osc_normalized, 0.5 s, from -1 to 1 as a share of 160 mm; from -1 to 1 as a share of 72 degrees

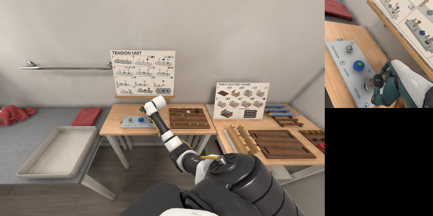R 576 -337 882, 0 0 -100, 99 -17 0, 22, tips 16 21 107, 17 72 108, 6 45 64, -10 42 58, -22 41 52. Base. Head -37 41. Camera 70 -54 1483, 59 -45 -67, -60 -80 1

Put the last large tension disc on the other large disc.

[-0.003, 0.001, -0.031, 0.000, 0.000, 0.000, 0.85, 0.000, 0.000, 0.000, 0.000, 0.000, 0.000, 0.000, 0.000, 0.000, 0.000, 0.000, 0.000, 0.000, 0.000, 0.000, 0.000, 0.000, 0.000, 0.000, 0.000]
